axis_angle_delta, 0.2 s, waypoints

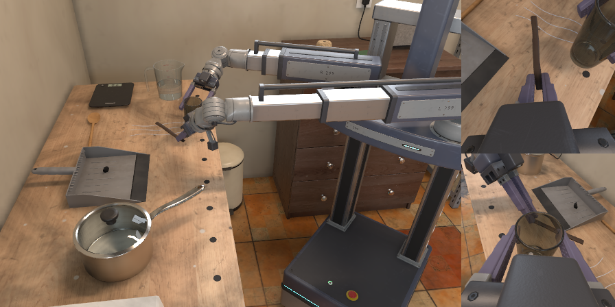R 441 -570 139, 87 16 -47, 26 -96 14, 60. L 527 -537 86, -13 -70 -70, -99 12 5, 11. Camera 1253 237 757, -64 -50 -58, -62 79 0

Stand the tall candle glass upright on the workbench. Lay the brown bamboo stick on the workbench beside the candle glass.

right position: -1.3 0.1 0.5; rotation: 0.89 -0.12 -0.44 4.8; gripper: 5.3
left position: -0.4 0.0 -0.2; rotation: -0.01 -0.73 -0.68 3.9; gripper: 0.0
